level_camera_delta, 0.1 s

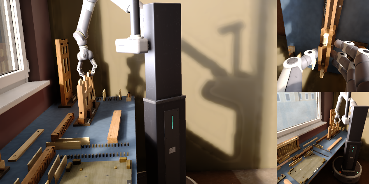R -369 272 1989, 14 99 2, -99 14 -9, 25, tips 0 -21 178, 30 38 178, 0 27 177, -30 39 178. Base. Camera 529, -1 21 98, 100 4 0

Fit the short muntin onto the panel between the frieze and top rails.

R501503500499501500485t500513496i500500500m500482494r500500500
